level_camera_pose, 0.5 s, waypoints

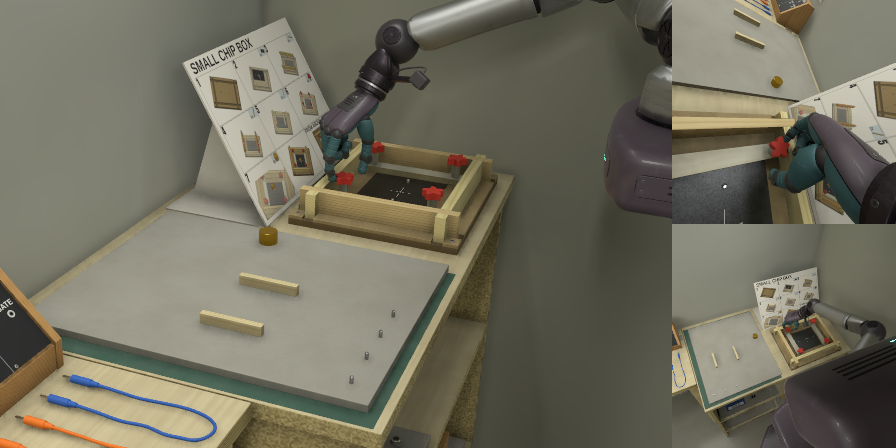R 45 555 1466, 6 100 4, -84 7 -54, 28, tips 15 18 125, 15 80 125, 6 43 74, -10 40 66, -22 39 60. Base. Camera 630, 2 41 91, 100 -4 0
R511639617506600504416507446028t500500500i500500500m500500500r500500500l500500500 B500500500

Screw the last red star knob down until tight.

R508639615500600501430501428022t500499500i501494500r500500499l501500499
